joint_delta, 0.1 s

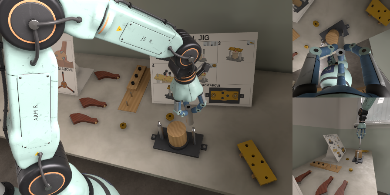R joints 43 12 116 9 44 100, 301 -284 239, 2 -1 -100, -85 -52 -1, 17, tips 0 -18 146, 14 8 146, -14 7 146. Torso joints 268. Base. Camera -183 -424 904, 57 33 -75, 31 -93 -17

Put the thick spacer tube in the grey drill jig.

R503525496495489512485t500511495i488493494m512492493 B500500500
